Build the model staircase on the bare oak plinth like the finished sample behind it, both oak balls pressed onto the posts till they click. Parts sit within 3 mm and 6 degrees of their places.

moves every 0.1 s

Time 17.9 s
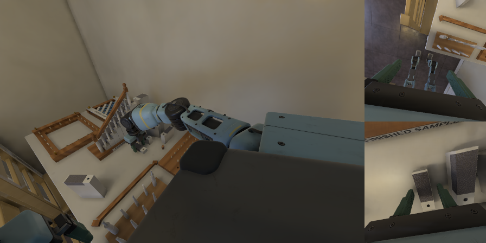C538 R437647375499600500553500585056e502563343 L449578249500600500553500585110e397543196 E443538

R500500500500500500460
R500500500500500500464
hold
hold
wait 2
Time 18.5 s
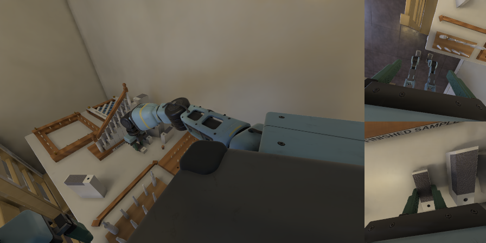C538 R437647375499600500553500585030e502563343 L449578249500600500553500585110e397543196 E443538

R503491499
R507481497e513482512
R518477494e526475519
R530479488
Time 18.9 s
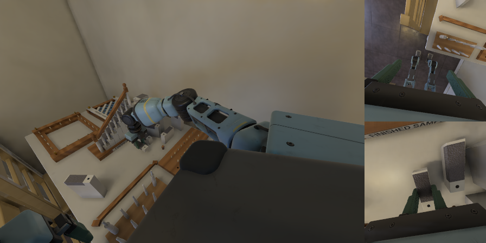C538 R443639373499600501553500585030e508557348 L449578249500600500553500585110e397543196 E443538

R540482484499501499500
R544484482
R546487482500501499500e548483514
R547489482e548486510
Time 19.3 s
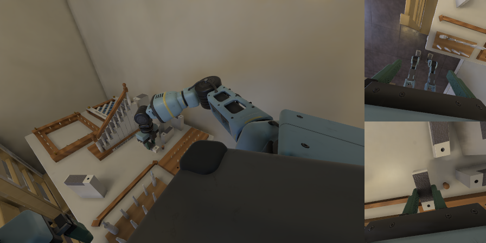C538 R459633366500600501554499584030e529548356 L449578249500600500553500585110e397543196 E443538

R548490481499501499500e548491507
R548492481499502500500e549494504
R547495481e548497500
R544495482e544500497
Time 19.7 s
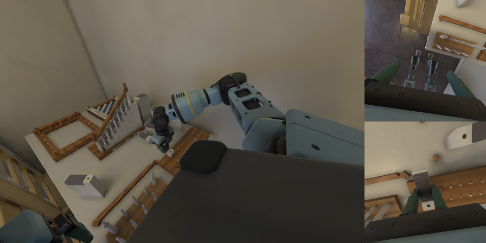C538 R482630356499600501556500583030e551546358 L449578249500600500553500585110e397544196 E443538

R538499485499501499500e536501496
R533506487e529504496
R521508492
R511511496
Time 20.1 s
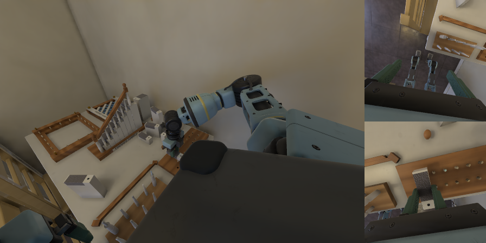C538 R493631352500600500557500582030e564547356 L449578249500600500553500585110e397543196 E443538

R505509498
hold
hold
hold
R498505500
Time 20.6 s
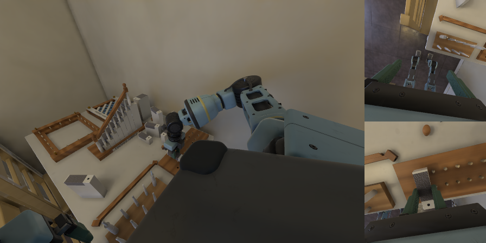C538 R495634351501600500557500582030e564547356 L449578249500600500553500585110e397543196 E443538

R497509499
R498508499
R500505500
R500504500
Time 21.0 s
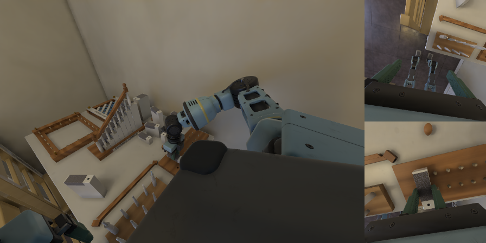C538 R494637351501600500557500582030e562548356 L449578249500600500553500585110e397543196 E443538

R500504500
R500505500
R500506500500501501500
R500505500
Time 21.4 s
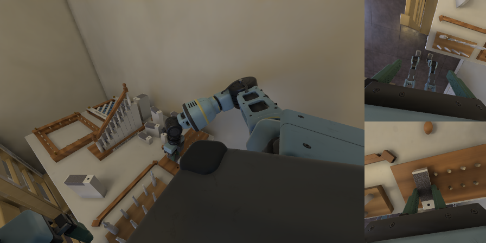C538 R494639351500600500557500582030e562549356 L449578249500600500553500585110e397543196 E443538

R500505500500501501500
R500503500
hold
hold
R500501500500500500510
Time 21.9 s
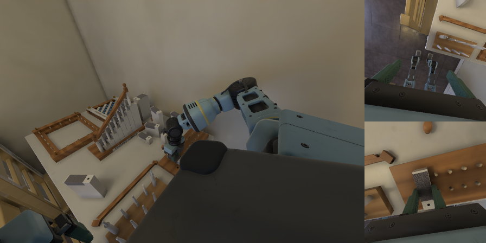C538 R494640351499600500558500582030e562549356 L449578249500600500553500585110e397543196 E443538

R500501500500500500509
hold
hold
R499493501
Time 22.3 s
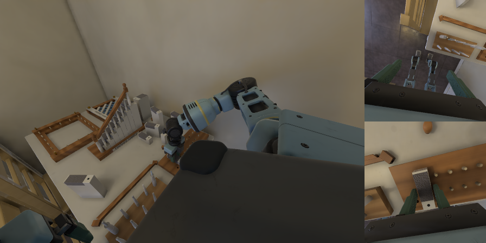C538 R494640351499600500558500582039e562549356 L449578249500600500553500585110e397543196 E443538

R496481503501500501500
R487474510
R475476520502499502500e486490503
R466482527502499503516e476491504
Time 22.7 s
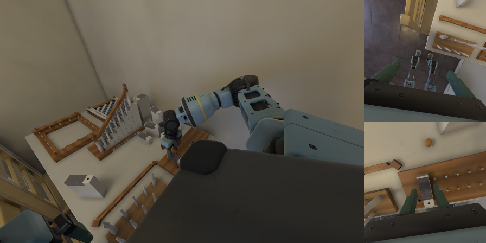C538 R490632354498600501557500582039e560546357 L449578249500600500553500585110e397543196 E443538

R462487530502499503500e472495503
R460489531503499504500e470496502
R460493531503499504500e469496501
R460495531503499504500
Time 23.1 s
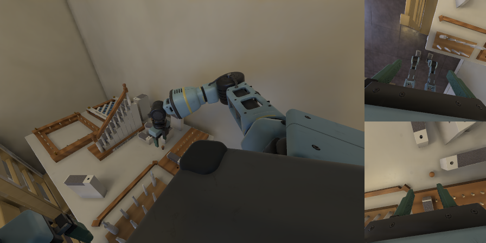C538 R471627369492600505556500583055e547544358 L449578249500600500553500585110e397543196 E443538

R460494532503499504500
R461496531503499504500
R461499530503499504500
R463501528503499504500e464506493
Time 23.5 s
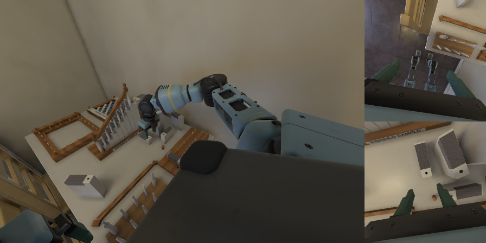C538 R454625383486599509555500584055e531547357 L449578249500600500553500585110e397543196 E443538

R468504525502500503500e466507491
R476508520502500502500
R485513512
R492512506501500501500
